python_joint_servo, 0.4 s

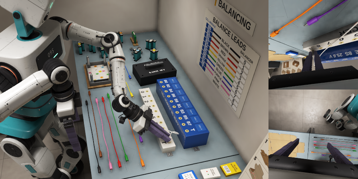R joints 126 67 -99 116 -69 102 -155, 380 -300 272, 8 3 -100, -42 91 0, 128. L joints 90 -8 -120 65 44 -60 105, 672 -58 60, 79 2 -62, -7 100 -5, 11. Torso joints 355. Base. Camera 730 -879 982, -19 75 -63, 97 25 0
right.servo_j([2.202, 1.171, -1.721, 2.017, -1.196, 1.775, -2.702])
right.gripper.move(0.128)
left.servo_j([1.570, -0.135, -2.087, 1.129, 0.768, -1.043, 1.831])
left.gripper.move(0.011)
torso.move(0.355)
base.move(0.000, 0.000, 0.000)

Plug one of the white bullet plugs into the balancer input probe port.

right.servo_j([2.202, 1.171, -1.721, 2.018, -1.197, 1.774, -2.702])
left.servo_j([1.570, -0.134, -2.083, 1.126, 0.773, -1.041, 1.826])
left.gripper.move(0.025)
